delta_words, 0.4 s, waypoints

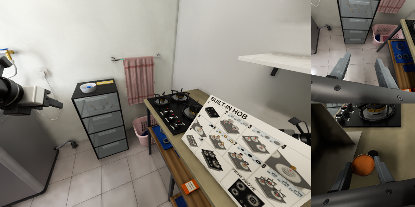R 487 437 382, -59 55 59, 71 0 70, 46. L -364 214 331, -10 71 70, 99 1 14, 53. Base. Camera 540, 0 53 85, 100 0 0

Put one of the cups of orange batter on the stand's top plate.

R left 7 up 67 away 15 ccw 2 close 10 L right 0 B500500500
